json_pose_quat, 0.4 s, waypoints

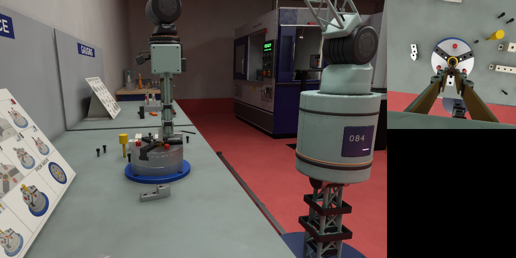R 194 -716 135, 0 0 -100, -100 0 0, 24. Camera 977 -755 307, -96 15 -22, 15 99 -1
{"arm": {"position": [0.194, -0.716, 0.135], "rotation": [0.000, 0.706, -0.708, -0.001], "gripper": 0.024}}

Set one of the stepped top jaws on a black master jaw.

{"arm": {"position": [0.194, -0.716, 0.133], "gripper": 0.014}}
